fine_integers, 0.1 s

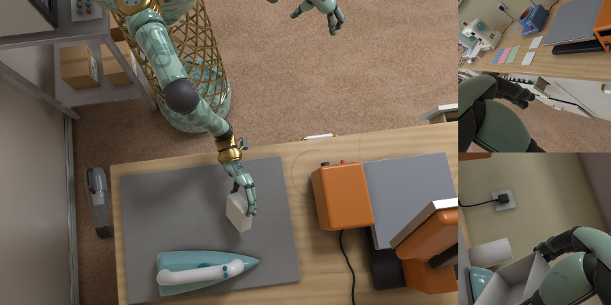R 457 -485 962, 27 -79 -55, 69 -24 68, 77, tips 13 -5 105, 18 87 105, 3 82 106. L 446 -48 1164, 0 0 -100, -100 0 0, 81, tips 13 10 103, 18 -89 104, 3 -89 105. Camera 447 -537 1889, -8 18 -98, 92 40 0
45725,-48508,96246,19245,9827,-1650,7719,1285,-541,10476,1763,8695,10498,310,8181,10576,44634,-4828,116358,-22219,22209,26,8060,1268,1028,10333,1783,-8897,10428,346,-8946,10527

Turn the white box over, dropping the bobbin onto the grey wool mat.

45942,-48306,95862,18437,10493,-3366,6219,1085,559,10676,1755,8333,10610,410,7381,10576,44612,-4858,116360,-22212,22211,4,8060,1268,1028,10333,1783,-8897,10428,346,-8946,10527
